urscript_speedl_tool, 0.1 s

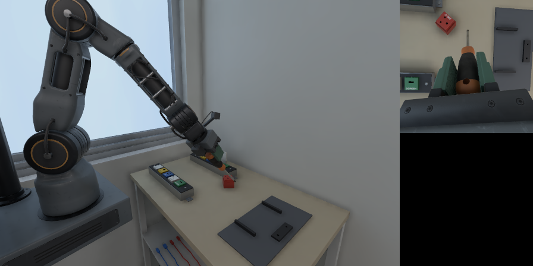R 47 241 608, 53 77 36, 73 -20 -65, 31. Base. Camera 438, -1 26 97, 100 2 0

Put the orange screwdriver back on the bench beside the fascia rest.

speedl(in_tool([-0.081, 0.073, 0.040, -0.20, -0.18, 1.05]), a=5)
rq_move(255)
set_base([0.000, 0.000, 0.00])
